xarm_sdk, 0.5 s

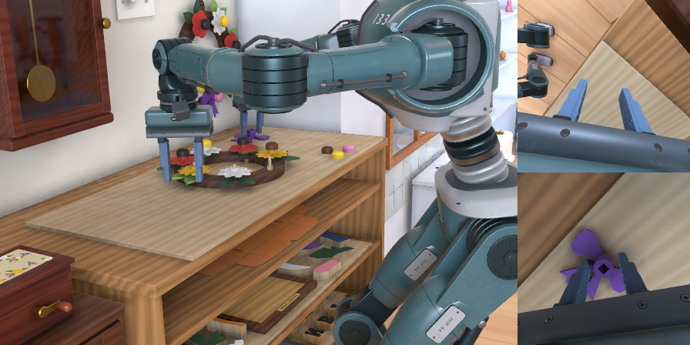R 436 -655 33, 10 -14 -99, -83 -56 0, 40. L 477 181 146, 0 0 -100, 100 2 0, 46. Base. Camera 235 1350 492, 9 -96 -28, -100 -8 -4
right.set_servo_cartesian([435.6, -655.3, 33.5, -179.9, -9.9, -55.9])
right.set_gripper_position(310)
left.set_servo_cartesian([476.8, 180.9, 145.5, 180.0, 0.2, 91.1])
left.set_gripper_position(353)
base.move(0.0, 0.0, 0.0)

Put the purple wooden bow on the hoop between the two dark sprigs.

right.set_servo_cartesian([435.8, -655.2, 33.6, -180.0, -10.2, -55.6])
right.set_gripper_position(1)
left.set_servo_cartesian([476.7, 181.0, 145.4, 180.0, 0.2, 91.1])
base.move(-0.1, -0.1, 0.0)
